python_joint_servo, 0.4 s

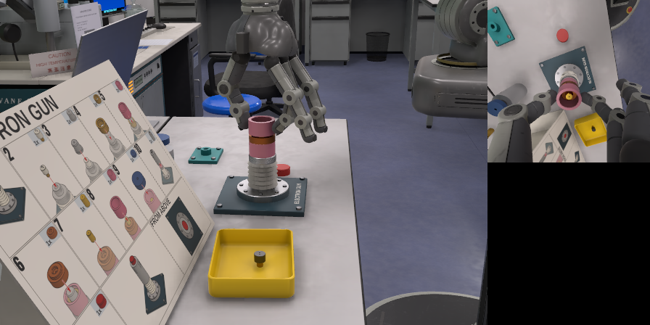R joints -26 36 42 89 -47 76 -115, 390 489 143, 0 0 -100, -98 21 0, 41, tips 0 -33 176, 30 94 176, 0 31 178, -30 101 174. Torso joints 737. Camera 109 1430 427, 30 -89 -34, -95 -31 -2
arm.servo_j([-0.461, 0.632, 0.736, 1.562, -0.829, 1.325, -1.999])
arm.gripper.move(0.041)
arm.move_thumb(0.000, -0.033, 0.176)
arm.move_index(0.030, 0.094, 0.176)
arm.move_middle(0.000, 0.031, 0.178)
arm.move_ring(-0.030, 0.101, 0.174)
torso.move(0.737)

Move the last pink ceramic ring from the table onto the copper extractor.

arm.servo_j([-0.461, 0.634, 0.736, 1.567, -0.828, 1.316, -1.995])
arm.gripper.move(0.026)
arm.move_thumb(0.000, -0.030, 0.175)
arm.move_middle(0.000, 0.027, 0.177)
